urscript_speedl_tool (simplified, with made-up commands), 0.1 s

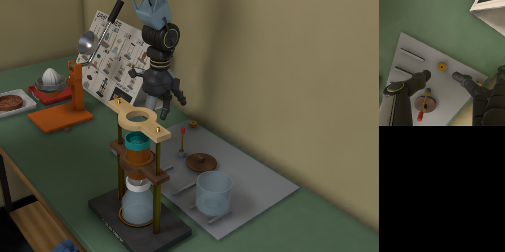R -61 685 1186, -1 100 0, 41 0 91, 50, tips 0 -38 176, 30 124 157, 0 35 178, -30 124 157. Base. Camera 771, 3 51 86, 100 -6 0

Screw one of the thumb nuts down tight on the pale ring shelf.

speedl(in_tool([-0.002, 0.000, 0.030, 0.00, 0.00, 0.00]), a=5)
rq_move(171)
set_thumb([0.000, 0.000, 0.000])
set_index([0.000, 0.000, 0.000])
set_middle([0.000, 0.000, 0.000])
set_ring([0.000, 0.000, 0.000])
set_base([0.000, 0.000, 0.00])
